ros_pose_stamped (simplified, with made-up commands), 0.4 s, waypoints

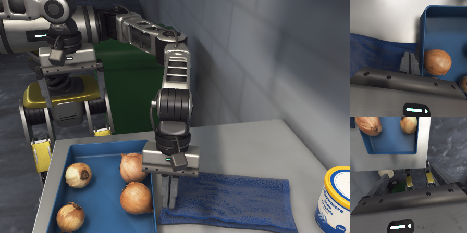R 401 44 1050, 0 0 -100, 0 -100 0, 110. L 658 187 913, 24 -13 -96, -45 -89 1, 3. Camera 1035 47 1390, -78 31 -55, 36 93 2
right_pose: {position: {x: 0.4013, y: 0.0444, z: 1.0503}, orientation: {x: -1.000, y: 0.001, z: 0.000, w: 0.000}}
right_gripper: {position: 0.1100}
left_pose: {position: {x: 0.6580, y: 0.1873, z: 0.9133}, orientation: {x: 0.963, y: -0.230, z: 0.132, w: 0.036}}
left_gripper: {position: 0.0030}

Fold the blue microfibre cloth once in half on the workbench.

right_pose: {position: {x: 0.4012, y: 0.0443, z: 1.0503}, orientation: {x: -1.000, y: 0.001, z: 0.000, w: 0.000}}
left_pose: {position: {x: 0.6591, y: 0.1853, z: 0.9068}, orientation: {x: 0.963, y: -0.231, z: 0.134, w: 0.037}}
left_gripper: {position: 0.0000}
